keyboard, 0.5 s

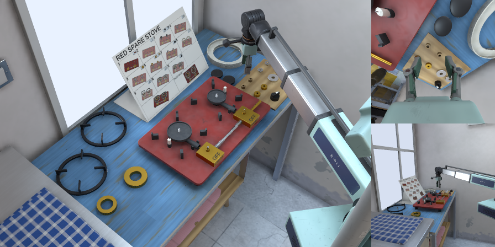R 249 1126 1300, -1 100 0, -4 0 100, 55. Base. Camera 1241, 0 75 66, 100 0 0

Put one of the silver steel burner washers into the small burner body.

> d76 f10 w83 e29 x16
